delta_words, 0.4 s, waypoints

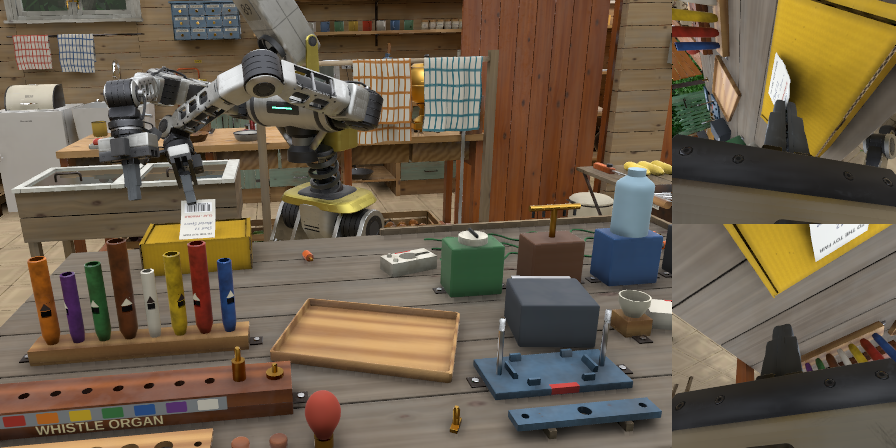R -427 287 1139, 9 95 -29, 98 -13 -12, 0. L -340 332 1249, 29 69 -66, -10 71 70, 0. Base. Camera 469, -1 30 95, 100 2 0

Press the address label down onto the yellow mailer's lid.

R right 60 down 47 away 22 tipaway 6 ccw 5 tipright 2 L left 1 down 24 away 11 tipaway 0 open 3 B500500500
